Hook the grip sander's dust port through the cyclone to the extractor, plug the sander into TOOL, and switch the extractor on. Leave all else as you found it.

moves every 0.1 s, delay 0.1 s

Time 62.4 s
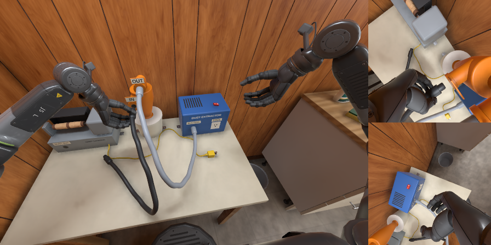C546 R552567354414545524548587511046t515516624i521577625m504578625r487578622l472580609e620568288 L447595352578557524558419503019t517469624i521435626m505435626r488439622l472441610e384571279 E491546

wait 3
L499499499
hold
L499498498
hold
hold
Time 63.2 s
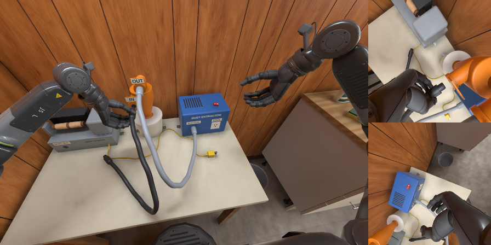C546 R552567354414545524548587511046t515516624i521577625m504578625r487578622l472580609e620568288 L447595352578557525558419503019t517469624i521435626m505435626r488439622l472441610e383571279 E491546

L499499504499501501500
L499499510498501501500
L499499511
L499498509
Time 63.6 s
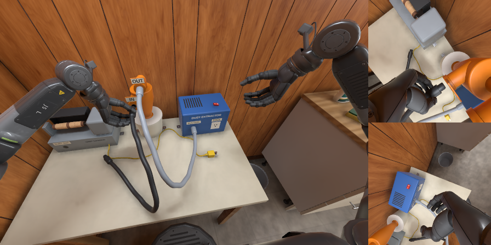C546 R552567354414545524549587511046t515516624i521577625m504578625r487578622l472580609e620568288 L447595356578558523559419504019t517469624i521435626m505435626r488439622l472441610e385570282 E491546

L498498507
L498498506
L499499504
Li498533485m500518492l501501500
